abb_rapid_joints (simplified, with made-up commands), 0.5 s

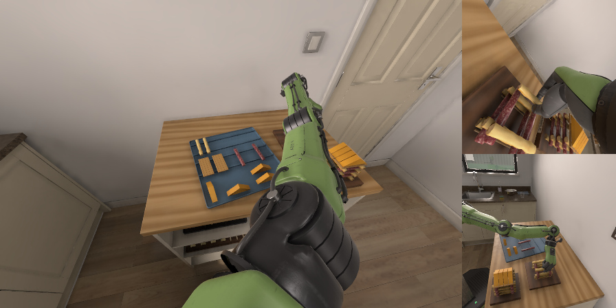R joints 42 71 29 -105 57, 177 -774 91, -34 28 -90, -66 -75 2, 4, tips 15 32 124, 16 59 126, 7 44 67, -10 41 60. Torso joints 656. Base. Head -52 46. Camera 99 -64 533, 43 -55 -72, -79 -61 0
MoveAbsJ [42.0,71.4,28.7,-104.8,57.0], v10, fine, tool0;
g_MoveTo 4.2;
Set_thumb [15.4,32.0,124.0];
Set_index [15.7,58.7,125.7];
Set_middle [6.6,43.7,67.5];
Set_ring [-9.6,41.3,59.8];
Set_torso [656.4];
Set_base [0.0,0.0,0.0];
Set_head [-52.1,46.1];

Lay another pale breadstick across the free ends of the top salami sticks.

MoveAbsJ [41.8,70.6,26.4,-102.3,57.9], v40, fine, tool0;
g_MoveTo 0.0;
Set_thumb [15.1,37.2,122.4];
Set_index [16.5,54.3,123.9];
Set_middle [6.5,43.6,67.3];
Set_ring [-9.6,40.8,60.1];
